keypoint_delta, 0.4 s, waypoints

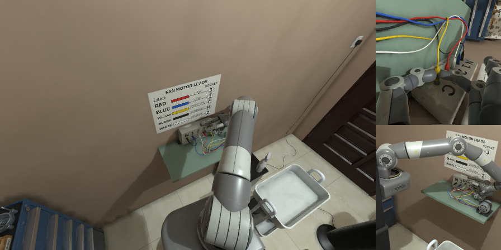R 158 795 667, -75 59 -30, -53 -81 -26, 4, tips 0 -16 158, 30 103 172, 0 11 161, -30 103 172. Base. Camera 857, 0 73 68, 100 0 0

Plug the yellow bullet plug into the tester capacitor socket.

R498499507497496500502503502t500513491i500496502m500477485r500497502 B500500500
